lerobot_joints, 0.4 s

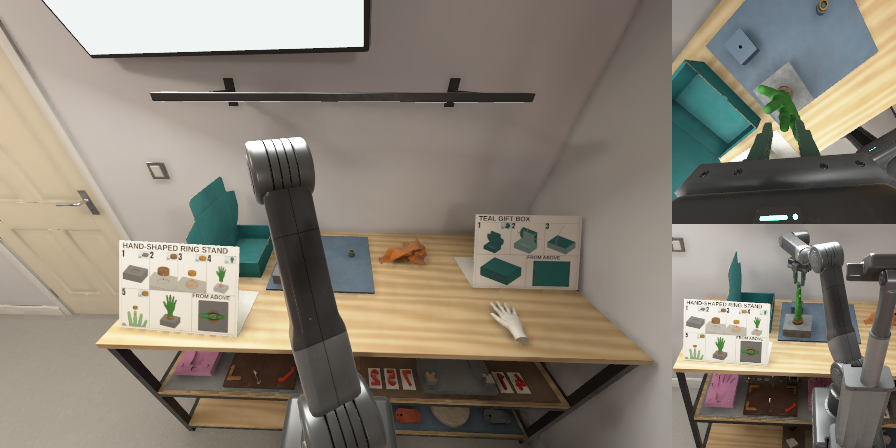R joints -25 42 51 0 87 -119, 637 198 303, 0 -1 -100, -58 -82 1, 32. Torso joints 509. Base. Camera -79 3 722, 84 2 -54, 2 -100 0
{"j1.pos": -25.2, "j2.pos": 41.6, "j3.pos": 51.2, "j4.pos": -0.3, "j5.pos": 87.4, "j6.pos": -119.4, "grip.pos": 29, "t1.pos": 508.8, "forward.pos": 0.0, "left.pos": 0.0, "turn_left.pos": 0.0}

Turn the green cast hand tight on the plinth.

{"j1.pos": -25.1, "j2.pos": 43.1, "j3.pos": 56.5, "j4.pos": -0.1, "j5.pos": 80.2, "j6.pos": -132.5, "grip.pos": 29, "t1.pos": 508.9, "forward.pos": 0.0, "left.pos": 0.0, "turn_left.pos": 0.0}
